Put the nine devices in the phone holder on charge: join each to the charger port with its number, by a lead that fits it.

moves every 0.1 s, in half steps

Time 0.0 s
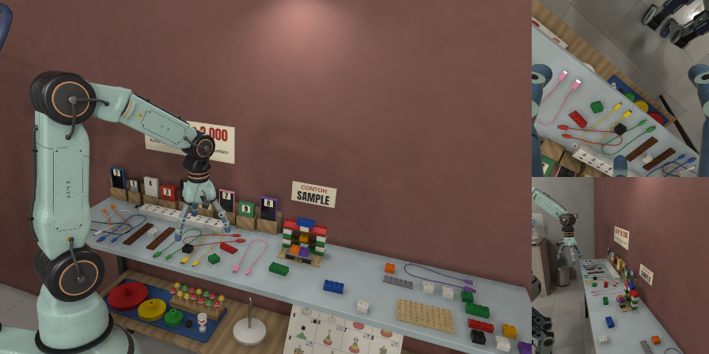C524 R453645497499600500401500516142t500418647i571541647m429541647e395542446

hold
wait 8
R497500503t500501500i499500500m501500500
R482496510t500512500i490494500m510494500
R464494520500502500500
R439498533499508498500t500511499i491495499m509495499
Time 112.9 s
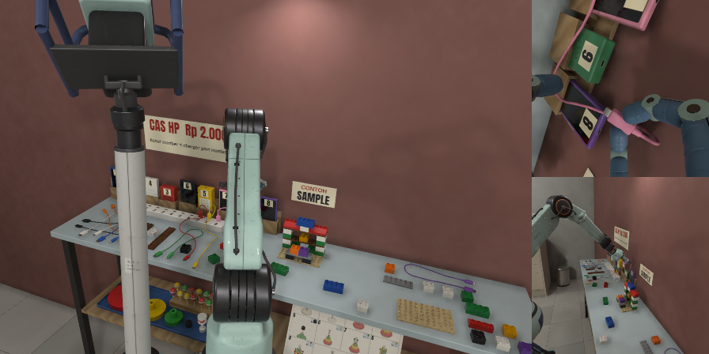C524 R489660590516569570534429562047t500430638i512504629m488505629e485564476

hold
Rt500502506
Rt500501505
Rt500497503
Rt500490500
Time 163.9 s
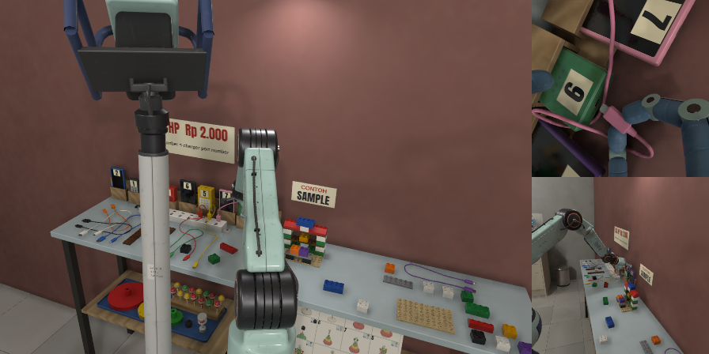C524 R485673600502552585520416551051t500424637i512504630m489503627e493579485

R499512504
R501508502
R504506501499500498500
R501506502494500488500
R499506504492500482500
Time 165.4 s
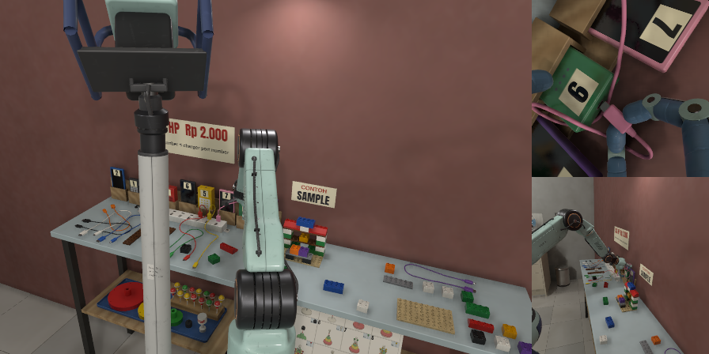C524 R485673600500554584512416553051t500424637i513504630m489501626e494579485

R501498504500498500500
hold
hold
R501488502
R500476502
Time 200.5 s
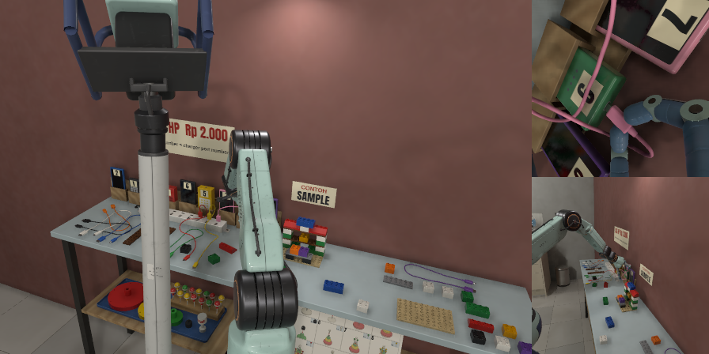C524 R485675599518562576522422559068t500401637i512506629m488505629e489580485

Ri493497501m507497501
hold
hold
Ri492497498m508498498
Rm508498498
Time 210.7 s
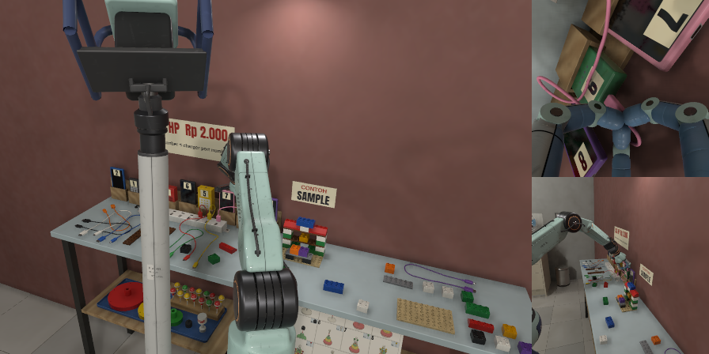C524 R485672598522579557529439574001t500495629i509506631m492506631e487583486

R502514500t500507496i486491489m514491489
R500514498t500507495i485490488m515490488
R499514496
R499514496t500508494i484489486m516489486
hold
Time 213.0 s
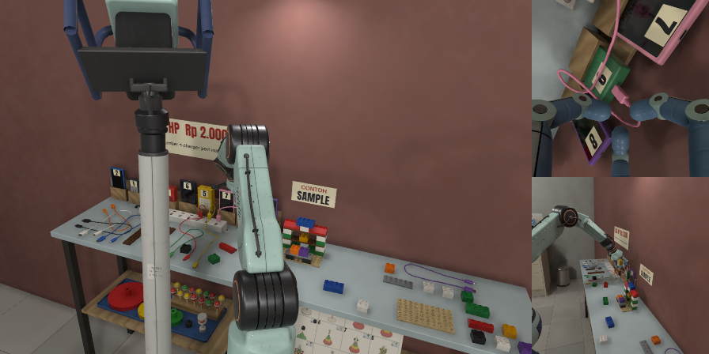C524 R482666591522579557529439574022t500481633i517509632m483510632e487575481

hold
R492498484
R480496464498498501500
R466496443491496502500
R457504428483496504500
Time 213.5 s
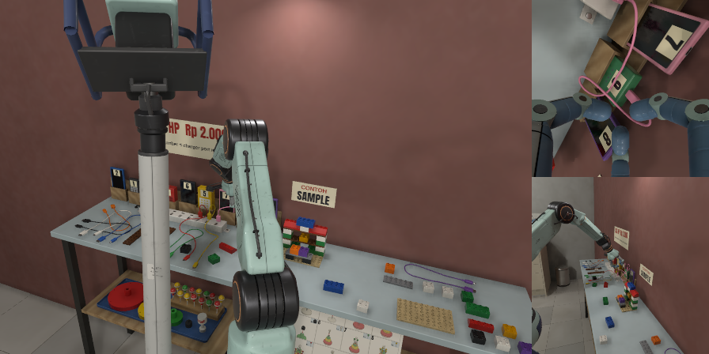C524 R477666582520582554528443577022t500481633i516509632m483510632e486571477

R445514417474494506500
R438522407467492509500
R434528406460490511500
R433534408458488513500
R433538410458488513500
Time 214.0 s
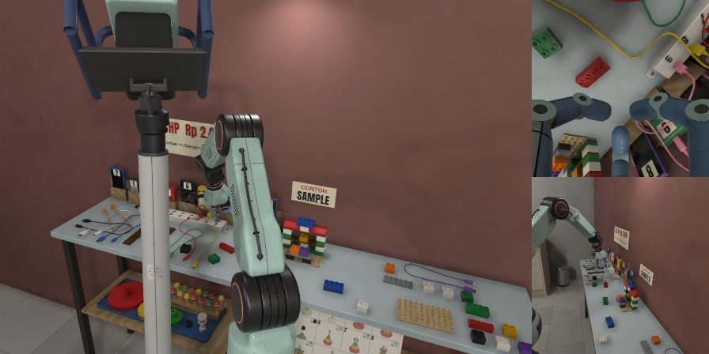C524 R460673557509596527524472593022t500481633i516509632m483510632e482566472

R433544410458488513500
R435548417462490512500
R444550425467492509500
R454548440476494507500
R467546457484496507500
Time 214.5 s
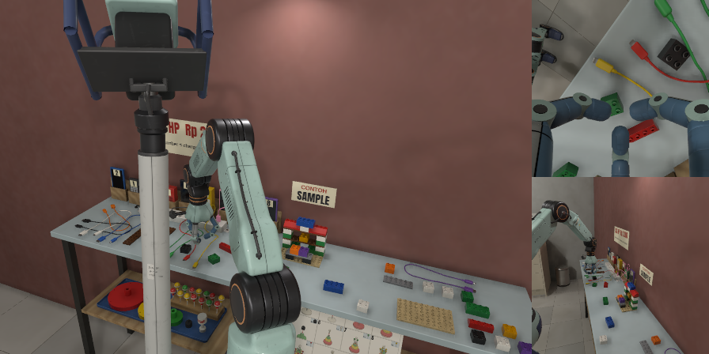C524 R445685537501600500518500598022t500481633i516509632m483510632e477570474

R479540475491498504500
R489534487
R495520495
hold
hold
hold
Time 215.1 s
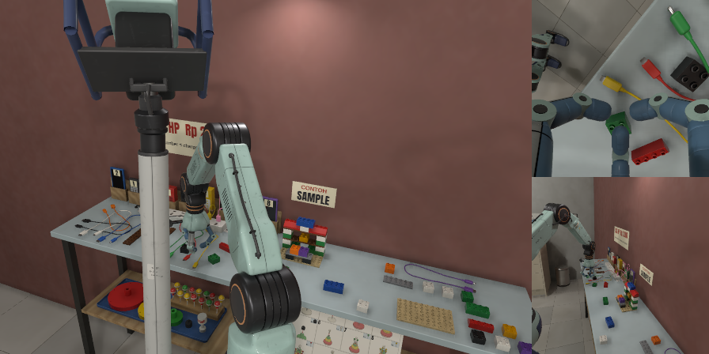C524 R443691534500600497518503598022t500481633i516509632m483510632e475573476

R496522489506500499500
R495544478513500499500
R493548478511500498500
R495542486509500498500
R497536493
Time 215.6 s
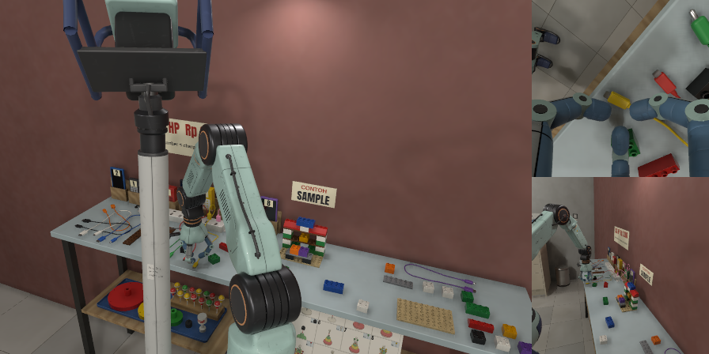C524 R442701530501600505518495598022t500481633i516509632m483510632e472574476

R500528498
R500514498
R500504500
hold
hold
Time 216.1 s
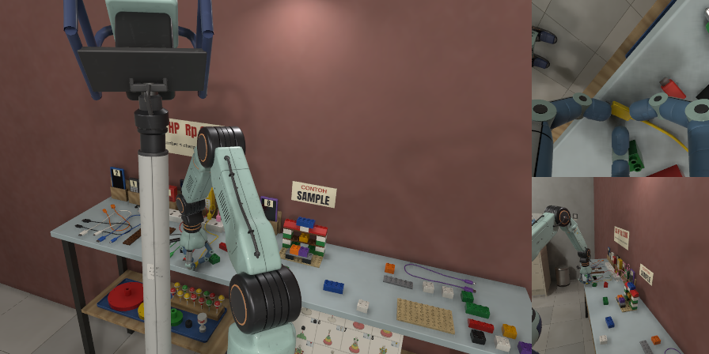C524 R442704530501600505518495598022t500481633i516509632m483510632e471576477

R500504500
R500510502
R500512502
R500510500
hold
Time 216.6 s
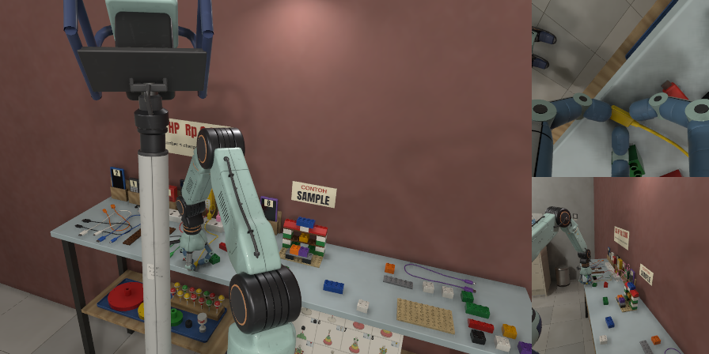C524 R442706530501600505518495598021t500482632i516509632m483510632e471577478

Rt500499501
hold
hold
R502504500492500500500t500498502
R502506500485500503500
hold
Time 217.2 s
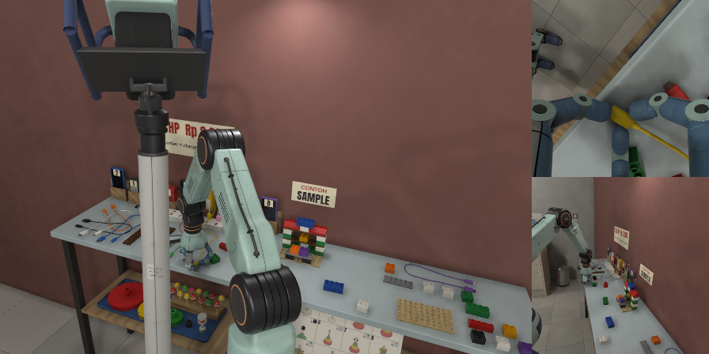C524 R442706530500600500518500598022t500482632i516509632m483510632e471579479

hold
R500504500
Rt500498503
hold
Ri495497501m505497501
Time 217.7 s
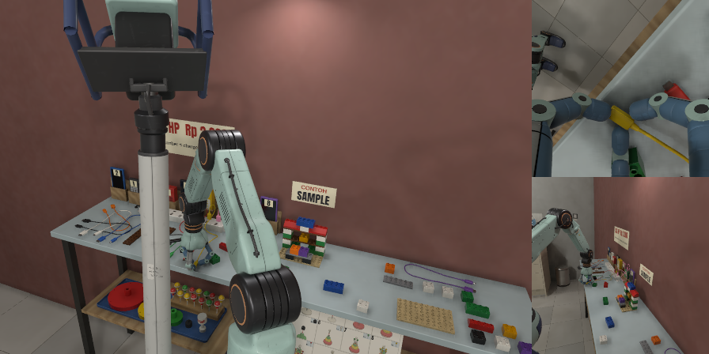C524 R442706530500600499518501598022t500481632i516509632m483510632e471579480

Ri491495495m508495495
Ri491495494m509495494
Ri491495493m509495493
Ri491496493m509496493
Ri490498493m510498493
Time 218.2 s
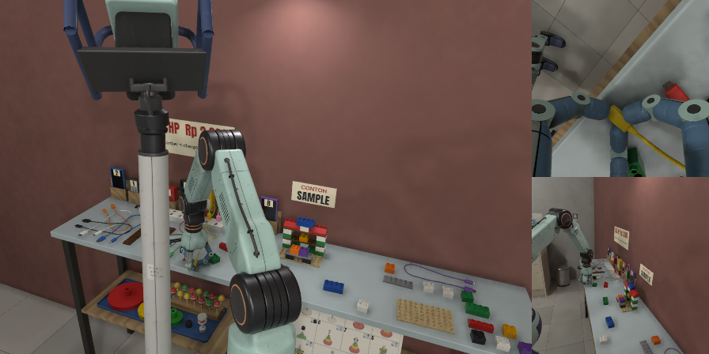C524 R442706530500600499518501598015t500480633i512505630m488505630e471579480

hold
hold
hold
hold
R500490500
R501472502
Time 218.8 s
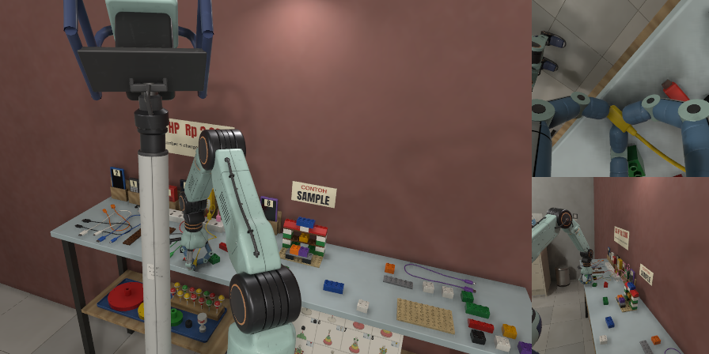C524 R442705530500600499518501598015t500479634i512505630m488505629e471579479

R505452505
R508434508502500499500
R515414514509504498500
R524398522517508496500
R534392529524510493500
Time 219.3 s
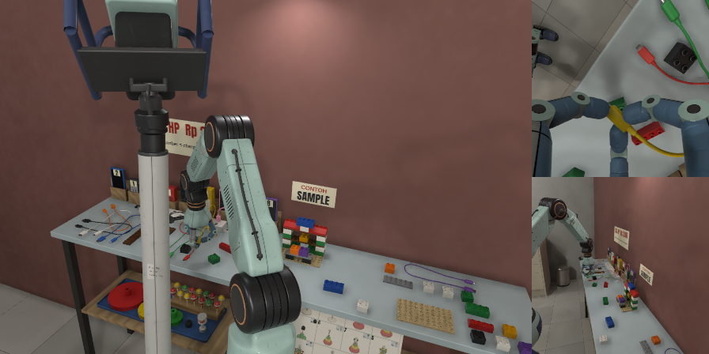C524 R446683534502600508522491597015t500479634i512505630m488505629e477567471

R543396535529512492500
R555404544532514493500
R566412550535514492500
R574426554535516490500
R578434559537516490500
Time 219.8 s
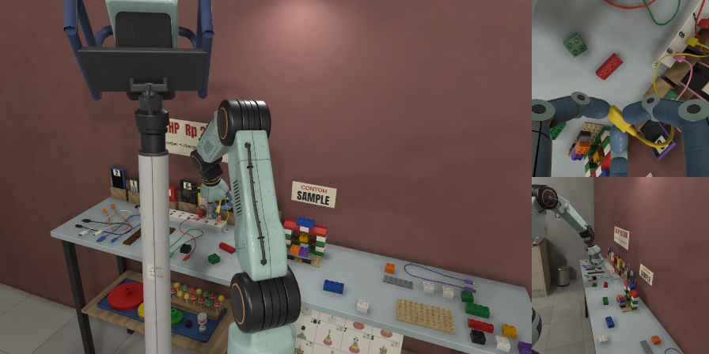C524 R464659548512592538532461586015t500479634i512505630m488505629e485555458

R586446563537516490500
R590456564537516492500
R595466567535514492500
R597474568533514491500
R599486566531512491500
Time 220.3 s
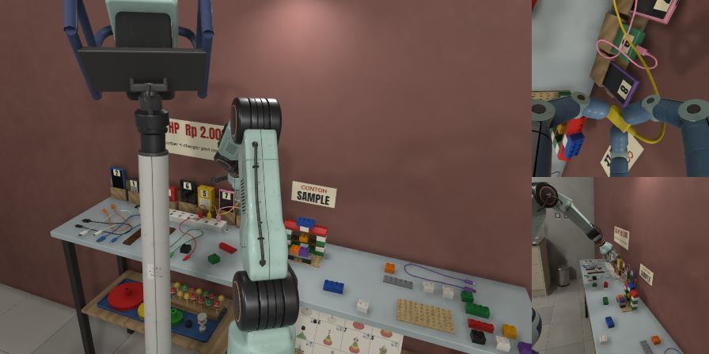C524 R489648567524575562539434565015t500479634i512505630m488505629e492554457

R598494566529510492500
R587500557522508495500
R575504548515506497500
R557508536507504497500
R545510525
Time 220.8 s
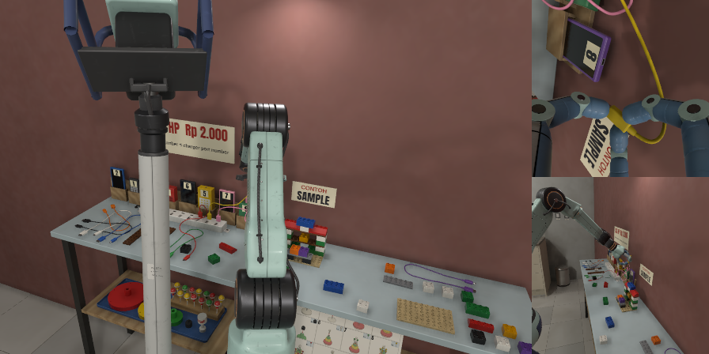C524 R509649580530565569540425553015t500479634i512505630m488505629e497558464

R523506514
hold
R500500500
R500500500
Rt500490502
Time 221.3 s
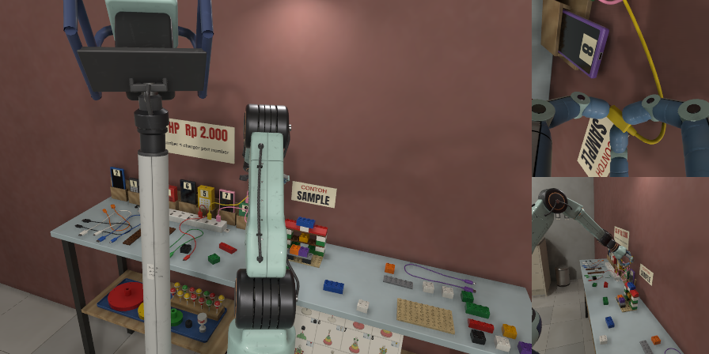C524 R511649581530565570540425553015t500479634i512504630m488505629e498559465

Rt500484503
Rt500484503
Rt500484501
Rt500484501
Rt500483500
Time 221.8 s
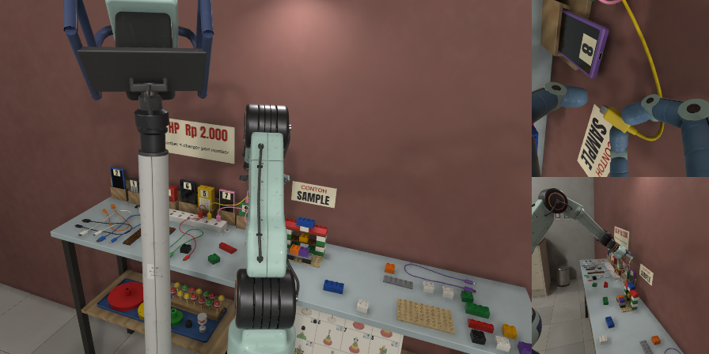C524 R511649581530565570540425553031t500454638i512504629m488505629e498559465

Rt500481501
Rt500480500
Rt500483500
Rt500486500
Rt500488500
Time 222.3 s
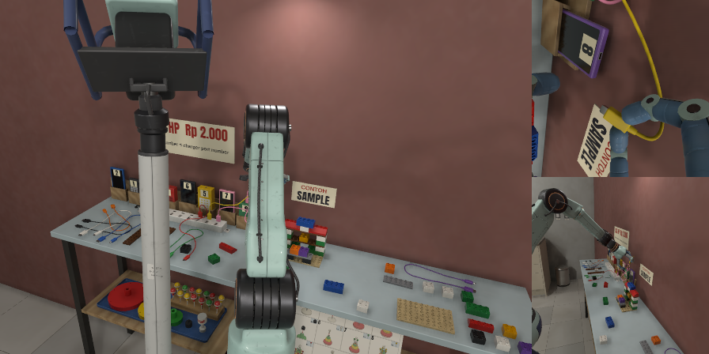C524 R511649581530565570540425553049t500428638i512504629m488505629e498559465

hold
hold
R495510513504496501500
R490518526508490502500
R488524532511486505500
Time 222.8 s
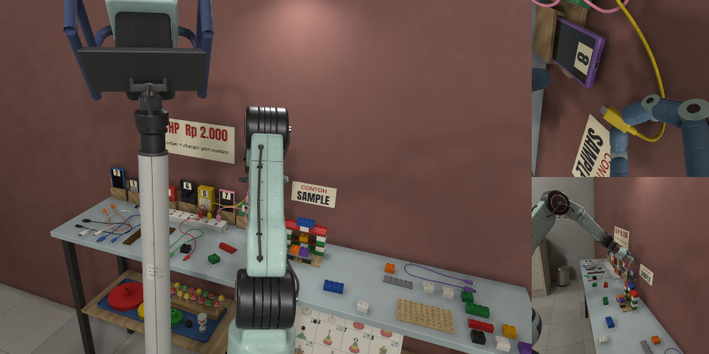C524 R510652585526563573538423552053t500421638i512504629m488505629e498561468

R491522531513486505500
R492524525511486505500
R491524521509486504500
R492526517507488504500
R492524515507492504500
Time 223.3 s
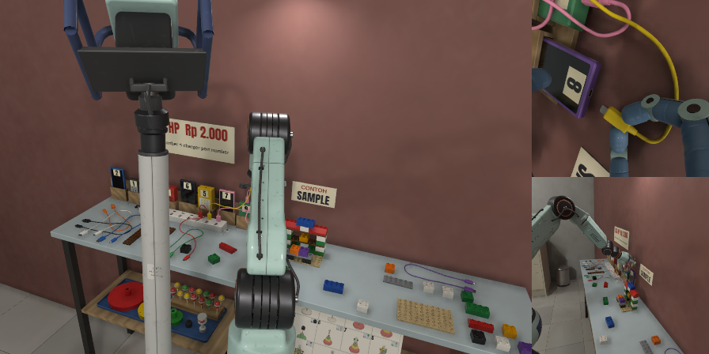C524 R507658591515557581536421549053t500421638i512504629m488505629e500566473

R496514509
R500504502502498500500
hold
hold
R499500504501498488500
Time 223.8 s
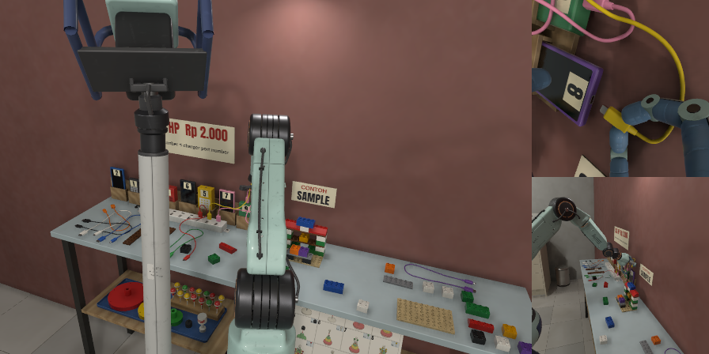C524 R507660592514556582535420549053t500421638i512504629m488505629e500567475

R499504506500496475500
R499508504499496471500
R499508504499496471500
R499506504501496469500
R499506504501498471500
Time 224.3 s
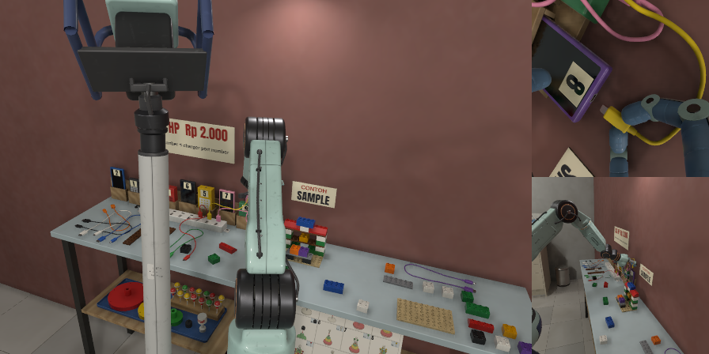C524 R507661593525550583509414550053t500421638i511504629m488505629e498570477

R498510501500498484500
R498514501
R502514500
R502512500
R500508502
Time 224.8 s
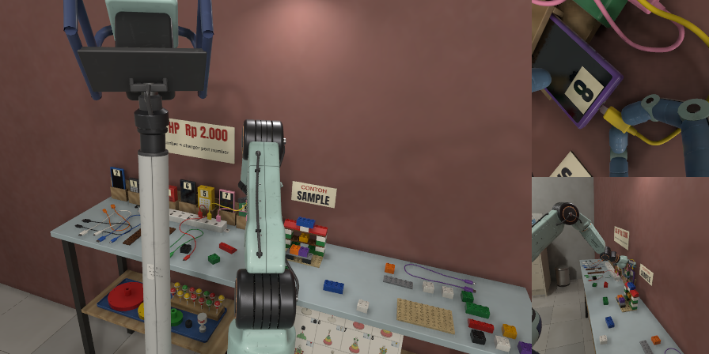C524 R507664593527549583505413550053t500421638i511504629m488505628e497572479

R497506503
R500506502504500511500
R504506501508500520500
R504504499498500518500
R502504499487500513500
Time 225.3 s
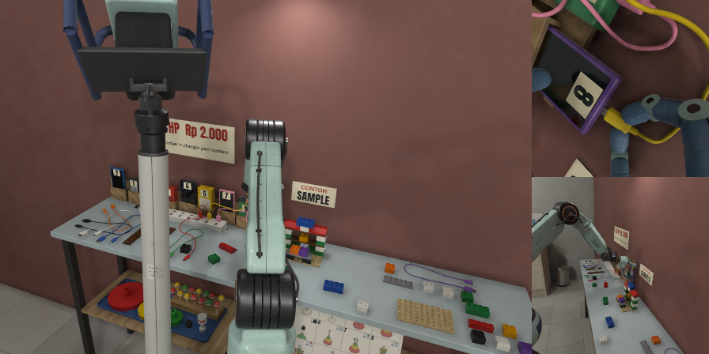C524 R507665593522552583515415550053t500421638i512504629m488506628e498572479

R502504499481500510500
R500502500482500508500
R500502502488498506500
Rt500489498
hold
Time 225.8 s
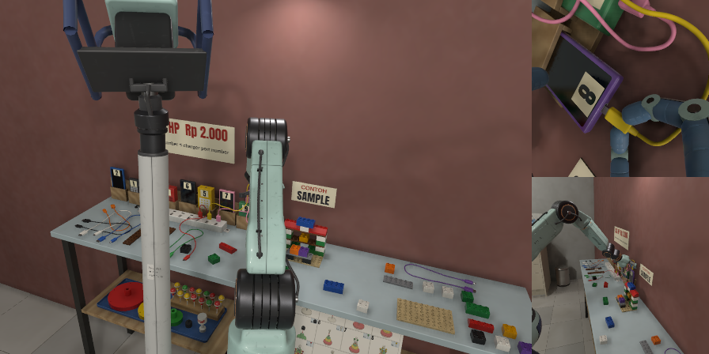C524 R507665592519561577519421558057t500416638i512504629m488506628e499570478

R500504502498500500500t500489498i492499496
Rt500492497m506499497
Rt500492497
R501504502502500500500t500492497
R501504502511500496500
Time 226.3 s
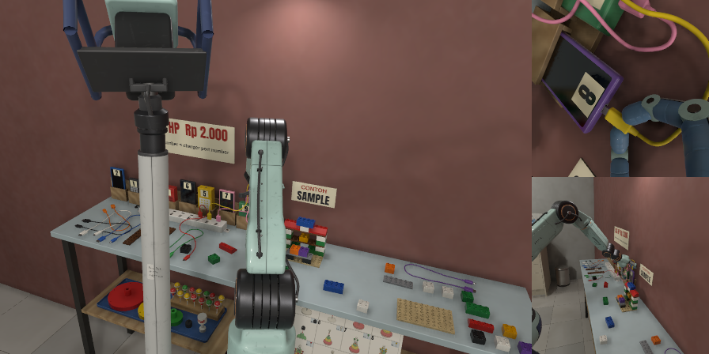C524 R507665592520560578518420557066t500402634i512504629m488506628e499570478

R499504504520500492500
R497504505516498493500
R499504504
hold
hold
R500502502
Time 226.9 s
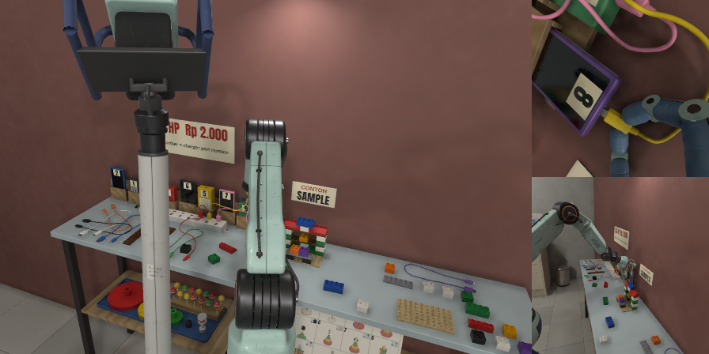C524 R507665593521552583515414550067t500401633i511504629m488506629e498571479

R498502501
R496502501
R496502501500500502500
R496502501495500503500
R498504500491500502500
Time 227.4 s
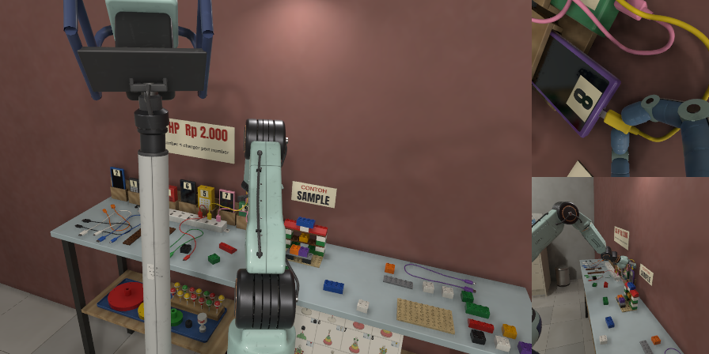C524 R506665593521553582516415551068t500401633i511504628m487507629e498571478

R503504497486500505500
R503504495482500508500
hold
hold
hold
